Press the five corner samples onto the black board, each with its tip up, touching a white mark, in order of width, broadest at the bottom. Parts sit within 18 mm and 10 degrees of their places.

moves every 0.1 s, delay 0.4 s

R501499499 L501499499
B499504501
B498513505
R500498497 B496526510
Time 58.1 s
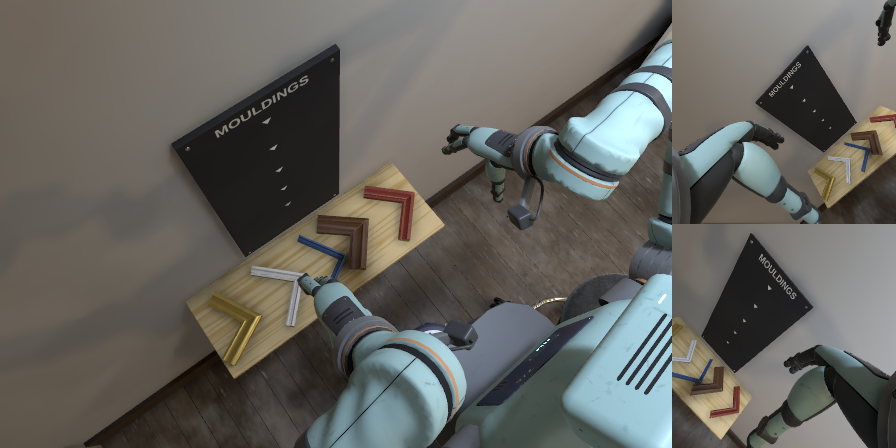C571 R550665327500600500437500577081t513490603i518589604m503590605e623635354 L503650273500600500563500422081t513510603i518411604m503411605e473638204

L496499493 B494538515
B493548519
B492556521
B490561523
B490562524
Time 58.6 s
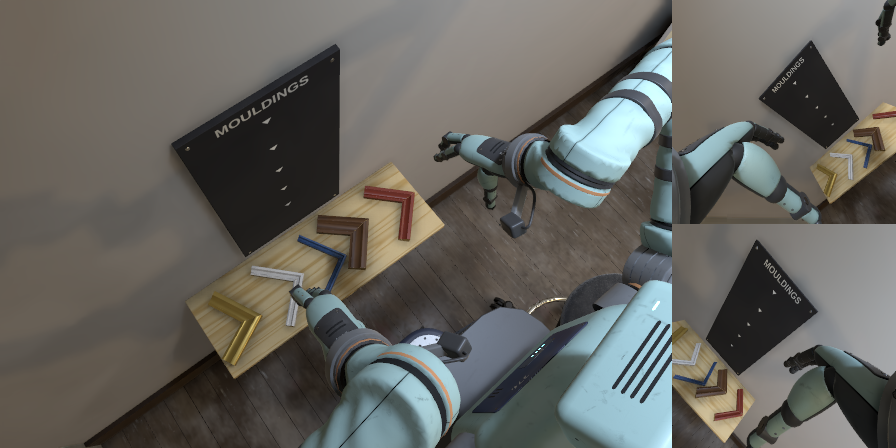C571 R547666324500600499436501577081t513490603i518589604m503590605e617635350 L500649270500600499564500423081t513510603i518411604m503411605e470638198

B490560523
B491555521
B492548519
B494538515
B496526510
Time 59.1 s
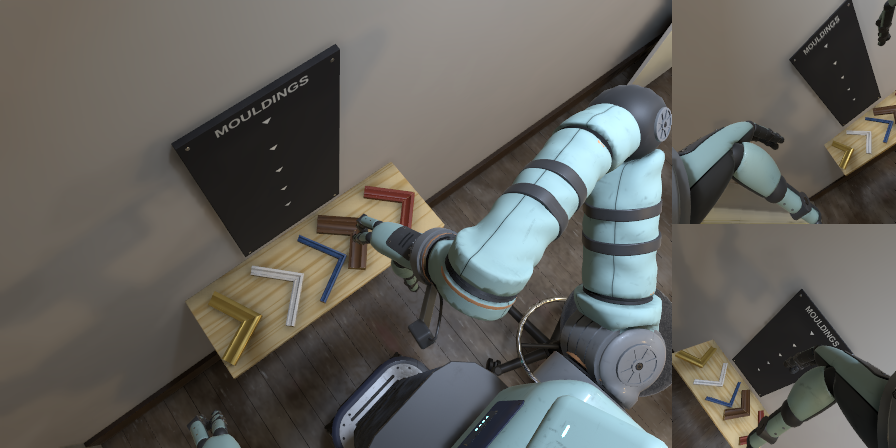C571 R518665294501600500430500571081t513490603i518589604m503590605e589635329 L476650237501600500570500429081t513510603i518411604m503411605e454638166

B498514505
hold
hold
hold
hold
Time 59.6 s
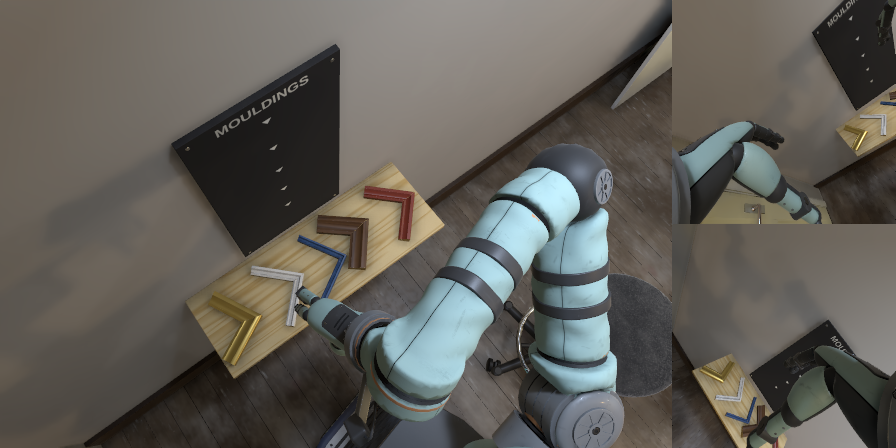C571 R499665270501600500425500566081t513490603i518589604m503590605e569636311 L461650210501600501575500434081t513510603i518411604m503411605e444637140

R498498494
hold
hold
hold
hold
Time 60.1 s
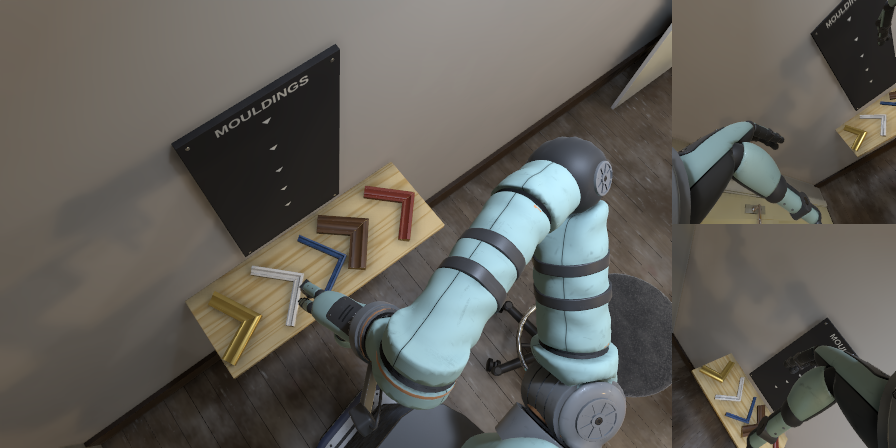C571 R500666273500600499425500566081t513490603i518589604m503590605e567635310 L462650213500600500575500433081t513510603i518411604m503411605e443638139

hold
R502499500
R501502497497500499500
R499507494493500498500e498507505
R498512492488499498500e499510507
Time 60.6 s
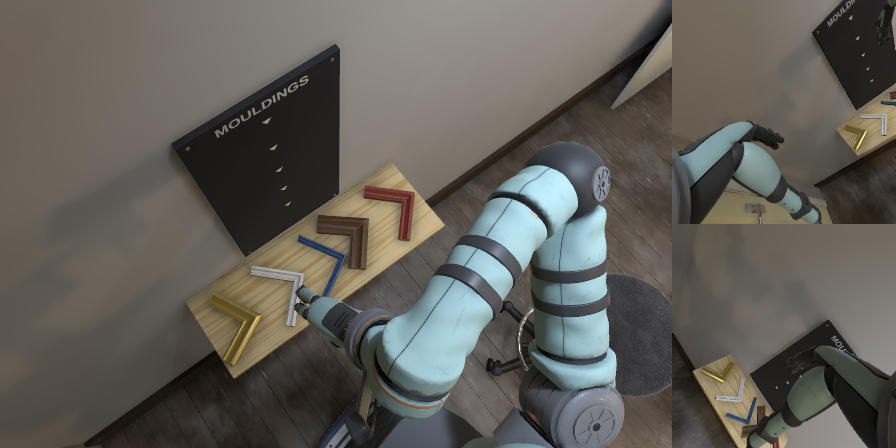C571 R499665272500600500425500566081t513490603i518589604m503590605e567635310 L461650211500600500575500434081t513510603i518411604m503411605e443638138

R499516489482500497500e499515509
R499519485476501495500e498519511
R499520481470502494500e498524513
R499517477464504493500e500528515
R499512473458507492500e501533516
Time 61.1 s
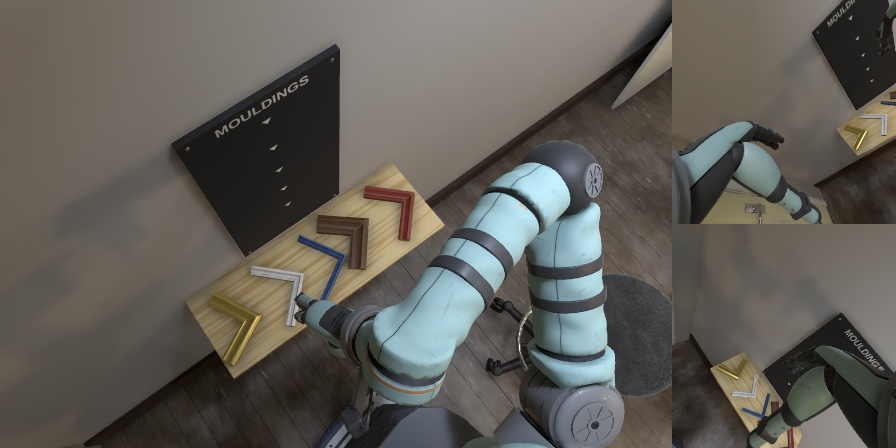C571 R499670269503599486425512565081t513490603i518589604m503590605e567638312 L461650211500600500575500434081t513510603i518411604m503411605e443638138

R498504472452511490500e503537516
R495495475447516487500e506540515
R489485483442521484500e510543514
R483477497438525480500e513546512
R476473516435529475500e515547509
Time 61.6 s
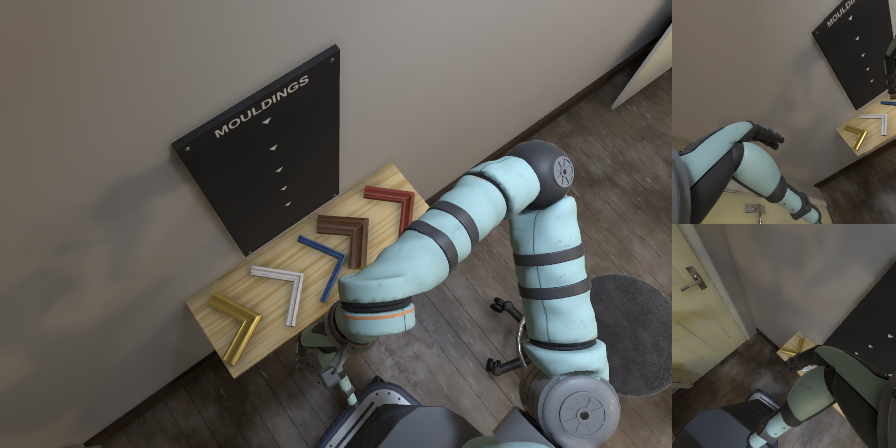C571 R498678255511568428435560547081t513490603i518589604m503590605e566651319 L461650211500600500575500434081t513510603i518411604m503411605e443638138

R469476537432532471500e518549506
R464487559430533467500e522549503
R464506578430533463500e526546500
R469530592429534461500e528545496
R479557597429534460500e531543493
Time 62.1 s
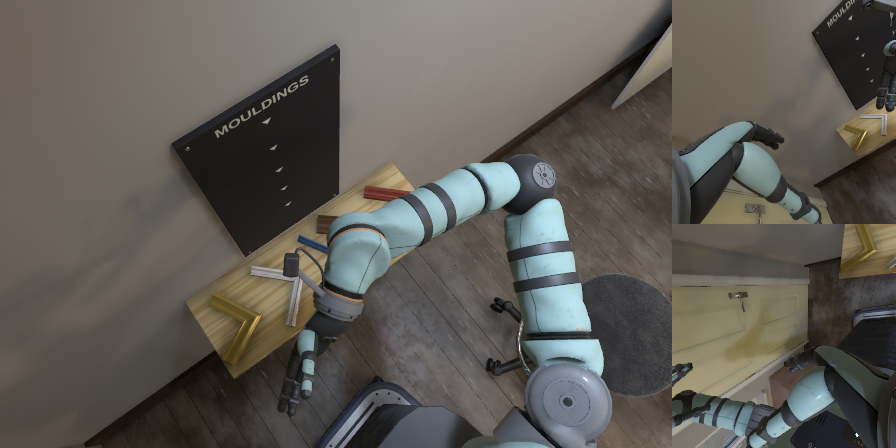C571 R489666251480476405468593483081t513490603i518589604m503590605e571674325 L461650211500600500575500434081t513510603i518411604m503411605e443638138

R493581594431532459500
R510600583432531460500
R527610567435531462500
R542612549440530463500e533525485
R554605533447528465500e531518485
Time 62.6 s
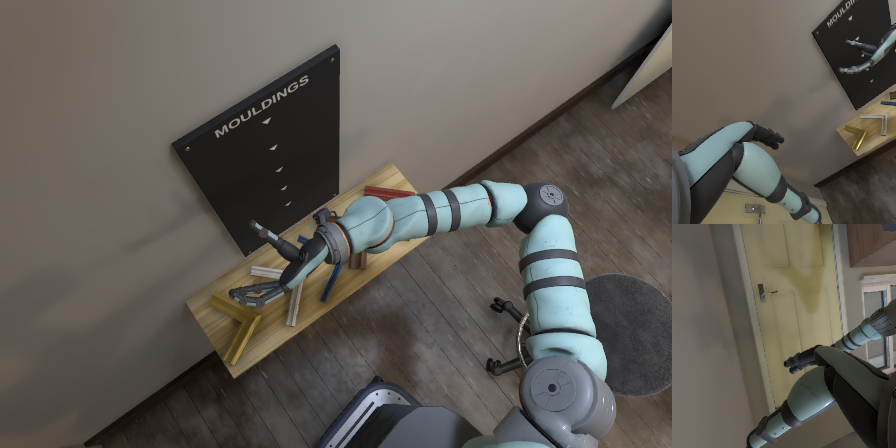C571 R469675297413452510475525406081t513490603i518589604m503590605e585698325 L462650211500600500575500433081t513510603i518411604m503411605e443638138

R561594519453526468500e529512486
R563580507459524471500e526508487
R561565498465521473500e523505488
R555550492471518477500e519502490
R547538489476515481500e515500492
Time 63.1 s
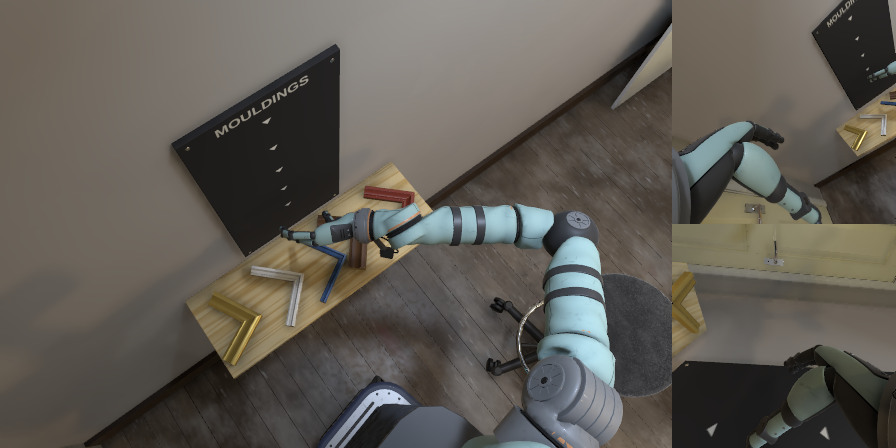C571 R486737332439560552422464448081t513490603i518589604m503590605e603712317 L462650212500600500575500433081t513510603i518411604m503411605e443638138

R537526489481511485500e511500494
R526516492487507490500e508499496
R516508494493504494500e504499498
R507502497497502497500
hold
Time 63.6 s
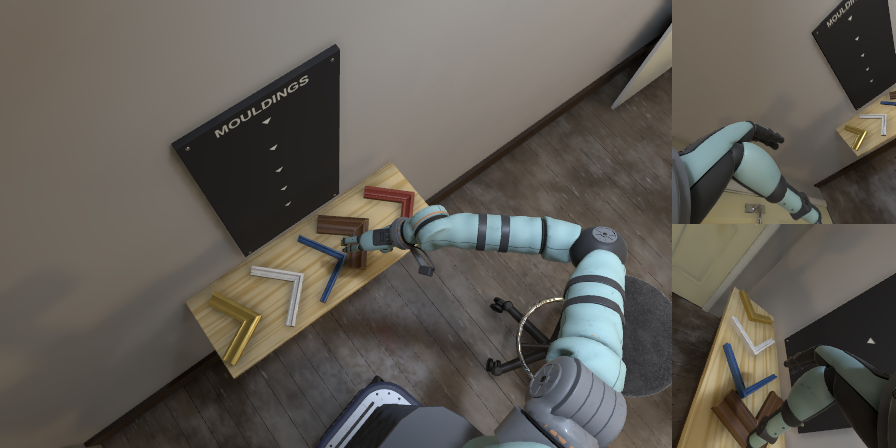C571 R520773329492599510400492501081t513490603i518589604m503590605e615715311 L462650212500600500575500434081t513510603i518411604m503411605e443638138

hold
hold
hold
hold
R500497498
hold
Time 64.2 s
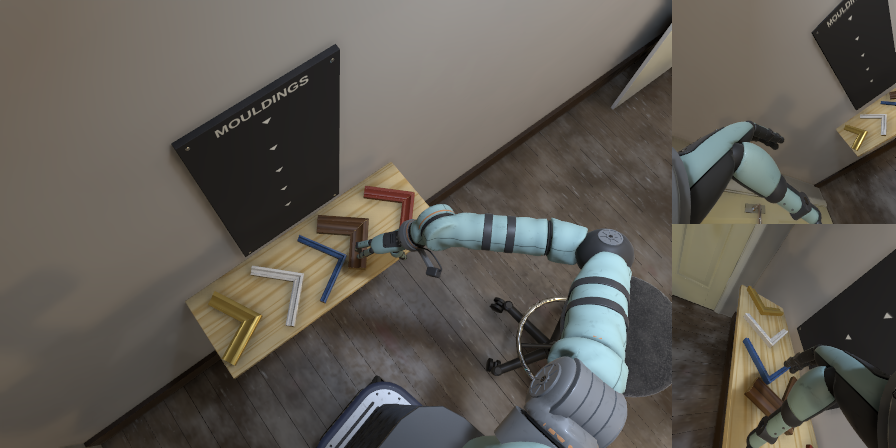C571 R526777327500600500400500507081t513490603i518589604m503590605e618714310 L462650212500600500575500434081t513510603i518411604m503411605e443638138

R501497499
hold
hold
R495508505t500504501i500496501m500496500
R489517512t500510501i500490501m500490500
R486523518t500511501i500488501m500488500
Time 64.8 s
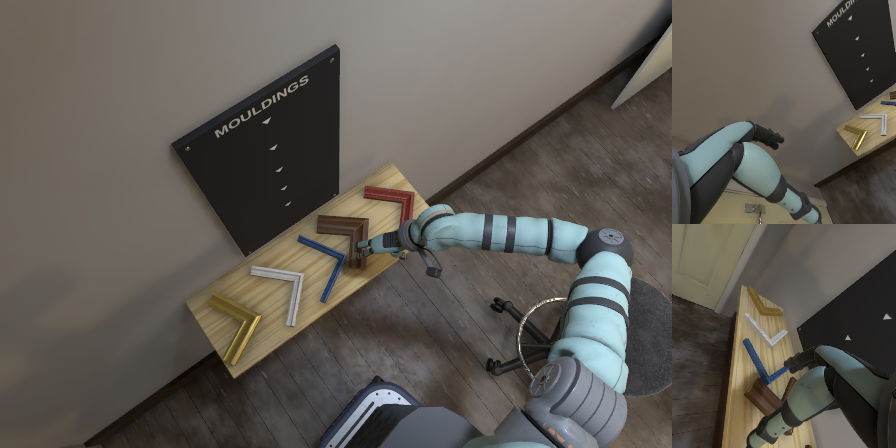C571 R526777327500600500400500507081t513490603i518589604m503590605e618714310 L462650212500600500575500434081t513510603i518411604m503411605e443638138

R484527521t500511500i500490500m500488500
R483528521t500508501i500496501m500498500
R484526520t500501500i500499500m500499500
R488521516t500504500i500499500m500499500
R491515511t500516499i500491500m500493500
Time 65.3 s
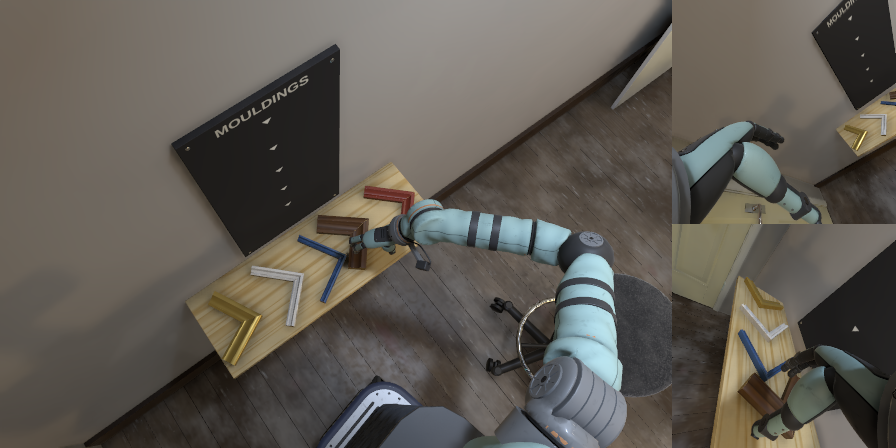C571 R521785333500600499400500507066t513500605i518578606m503579605e612720310 L462650212500600500575500434081t513510603i518411604m503411605e443638138

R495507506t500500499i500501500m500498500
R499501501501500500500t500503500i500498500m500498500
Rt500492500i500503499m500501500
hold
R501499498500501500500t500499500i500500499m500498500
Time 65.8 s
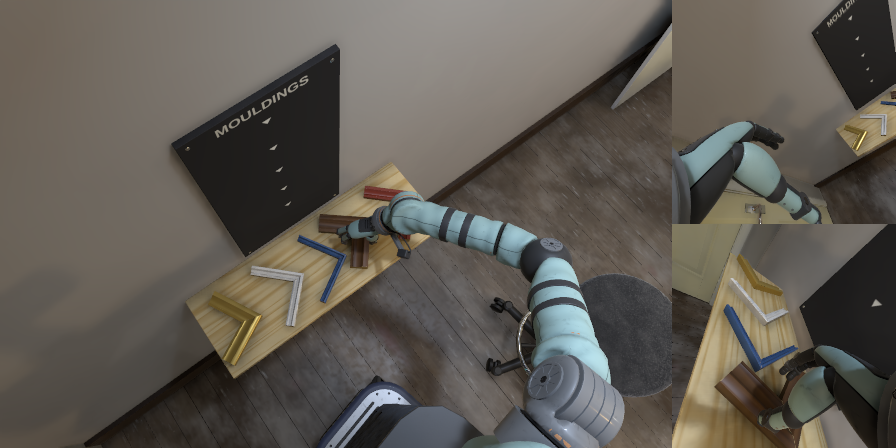C571 R514798342500600499400500507048t513512605i518571606m504573605e598729310 L462650212500600500575500434081t513510603i518411604m503411605e443638138

R499499491500506500500t500503500i500499500m500499500
R496499482501511500500t500510499i500495500m500497499
R495498477500514500500t500502500i500497500m500499500
R494497476500514500500t500498500i500499500m500499500
R494498476500514500500
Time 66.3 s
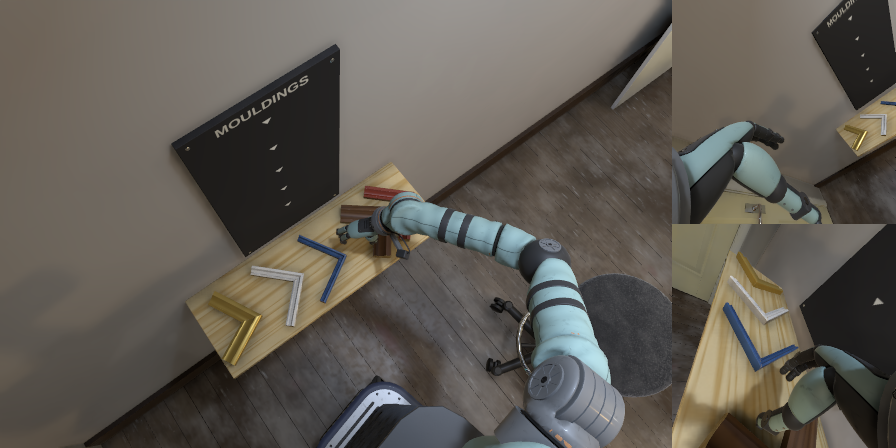C571 R514798342500600500400500509054t513506605i518573605m504573605e597729309 L462650212500600500575500434081t513510603i518411604m503411605e443638138

R495499478500513501500
R497499487500509501500
hold
hold
R501498500
